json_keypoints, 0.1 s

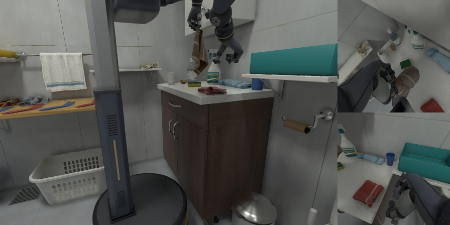R 366 -217 1008, 6 51 -86, 100 -9 1, 26, tips 16 19 107, 17 75 108, 7 44 74, -10 40 66, -22 39 59. L 468 141 1212, -7 -30 -95, -22 -93 31, 0, tips 17 -39 107, 21 -54 107, 7 -45 62, -10 -43 56, -22 -42 51. Base. Camera -162 -812 1000, 38 89 -26, 91 -41 -3
{"right": {"points": [359.2, -278.7, 1110.5, 343.3, -215.2, 1007.4, 389.1, -219.5, 1007.9], "thumb": [16.0, 18.5, 107.3], "index": [16.5, 75.2, 107.6], "middle": [6.5, 43.9, 73.7], "ring": [-9.9, 40.0, 66.1], "little": [-21.5, 39.2, 59.4]}, "left": {"points": [475.9, 177.2, 1326.1, 465.6, 131.6, 1215.2, 470.0, 150.1, 1209.0], "thumb": [16.7, -38.9, 106.5], "index": [21.5, -53.6, 107.1], "middle": [6.5, -45.2, 62.5], "ring": [-10.0, -42.6, 56.1], "little": [-21.9, -41.8, 50.8]}, "base": [0.0, 0.0, 0.000]}

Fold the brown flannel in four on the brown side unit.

{"right": {"points": [352.6, -257.6, 1119.3, 342.5, -189.0, 1018.3, 390.9, -195.8, 1020.7], "thumb": [15.2, 16.5, 107.3], "index": [16.3, 77.5, 107.5], "middle": [6.5, 43.9, 73.2], "ring": [-10.0, 40.7, 65.9], "little": [-21.3, 39.3, 59.4]}, "left": {"points": [476.0, 177.5, 1326.1, 465.6, 131.6, 1215.2, 470.1, 150.6, 1208.8], "thumb": [18.9, -48.2, 100.4], "index": [21.0, -46.0, 102.7], "middle": [6.5, -45.0, 63.2], "ring": [-10.1, -42.2, 56.2], "little": [-21.5, -41.6, 50.8]}}
